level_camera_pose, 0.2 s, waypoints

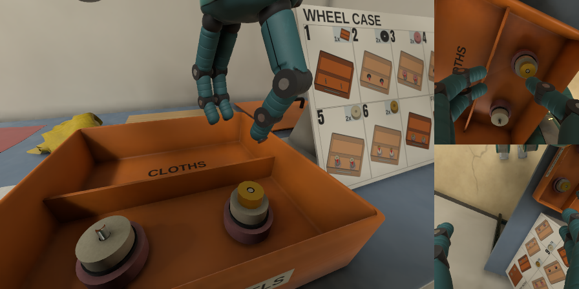R 189 -141 -18, 0 100 0, -71 0 71, 126, tips 0 -75 146, 12 74 147, -12 74 147. L 23 63 170, 1 100 1, 59 0 -81, 46, tips 0 32 145, 12 -32 146, -12 -31 146. Base. Head 45 30. Camera 202, 0 50 87, 100 0 0
R547465245500600500429500571126t500500500i500500500m500500500 L506516292501600501559500419046t500500500i500500500m500500500 B500500500 E500500

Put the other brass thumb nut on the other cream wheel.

L504516299500600501577500436046i500499500 B499500500 E500499
